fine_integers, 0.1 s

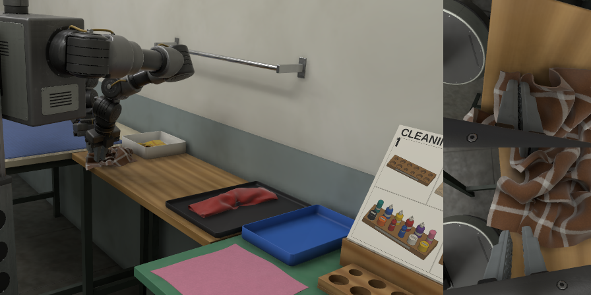R 399 67 41, 16 36 -92, 98 -18 10, 14. L 461 176 15, -6 -20 -98, 96 -29 0, 2. Base. Camera -816 -1270 598, 80 54 -27, 57 -82 5
39919,6660,4076,-22189,-18948,-5421,1399,46091,17620,1540,24160,17887,-2456,203,0,0,0

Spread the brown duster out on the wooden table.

38952,6606,4343,-21121,-20634,-6367,1699,46068,17647,1222,24161,17895,-2472,0,2,0,3
